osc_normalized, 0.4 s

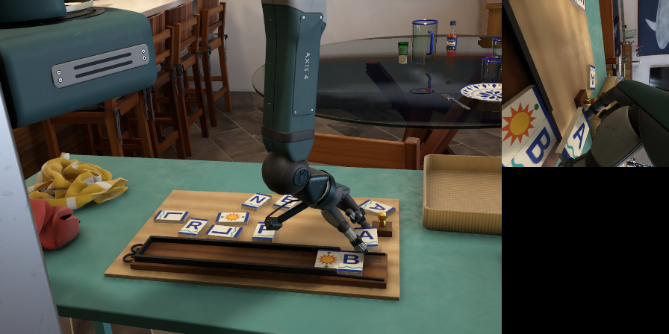R 536 -119 64, 28 -55 -79, 89 46 0, 45, tips 15 6 124, 15 87 125, 6 44 68. Base. Camera -256 -573 590, 68 62 -39, 65 -76 -7

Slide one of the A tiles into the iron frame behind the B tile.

[-0.107, -0.239, -0.060, -0.067, -0.035, -0.094, 0.38, 0.000, 0.000, 0.000, 0.000, 0.000, 0.000, 0.000, 0.000, 0.000, 0.000, 0.000, 0.000]
